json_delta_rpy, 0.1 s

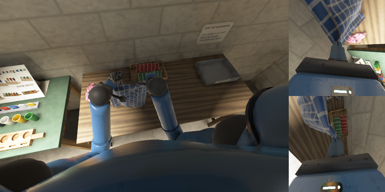R 472 -111 395, 67 -1 -74, 74 -1 67, 3. L 474 109 394, 67 0 -74, -52 71 -47, 2. Base. Camera 94 -12 928, 47 -9 -88, -19 -98 0

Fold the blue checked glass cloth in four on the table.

{"right": {"position": {"x": 2.8, "y": -0.3, "z": 6.0}, "rotation": {"roll": -0.3, "pitch": -1.6, "yaw": 0.1}, "grip": 0.04}, "left": {"position": {"x": 2.7, "y": -0.1, "z": 6.4}, "rotation": {"roll": -0.3, "pitch": -1.1, "yaw": 0.0}, "grip": 0.04}}
